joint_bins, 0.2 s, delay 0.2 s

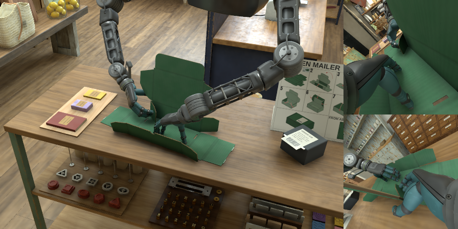R joints 38 55 -88 91 -14 22 146, 398 -108 900, -35 87 -35, 92 25 -29, 55, tips 16 10 123, 21 82 125, 4 78 125, -12 76 121. L joints 50 29 -85 74 97 -42 -62, 481 40 855, -2 -4 -100, -1 100 -4, 93, tips 17 10 124, 21 -95 127, 5 -100 125, -13 -102 122. Torso joints 510. Base. Camera 1488 665 1776, -70 -44 -57, -53 85 1

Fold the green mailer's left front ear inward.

132 132 124 129 126 130 130 124 128 129 128 128 127 128 128 128 128 128 128 128 128 128 128 128 128 128 128 212 128 127 128 128 128 128 128 128 128 128 128 128 128 128 128 128
